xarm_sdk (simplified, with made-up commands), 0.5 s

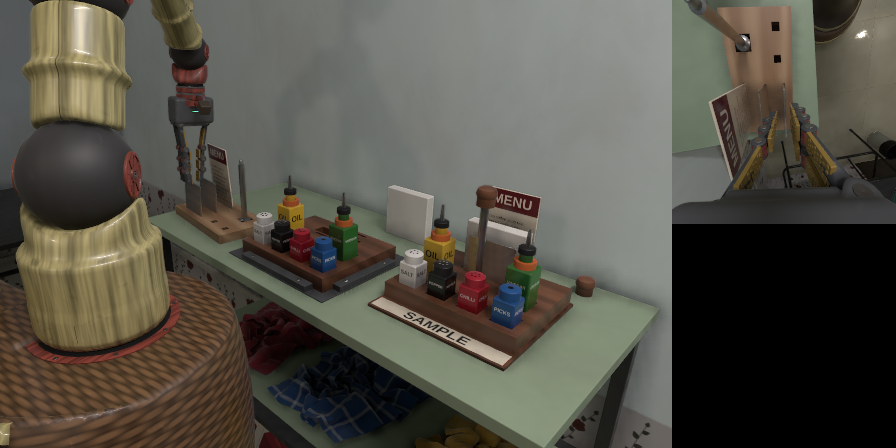R 530 380 115, -7 2 -100, -94 33 7, 20. Base. Camera -282 -546 460, 78 50 -37, 54 -84 1
arm.set_servo_cartesian([530.1, 380.2, 115.3, 175.7, -0.4, -109.2])
arm.set_gripper_position(130)
base.move(0.0, 0.0, 0.0)

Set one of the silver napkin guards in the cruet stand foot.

arm.set_servo_cartesian([526.6, 382.2, 86.5, 176.9, -0.2, -109.1])
arm.set_gripper_position(1)
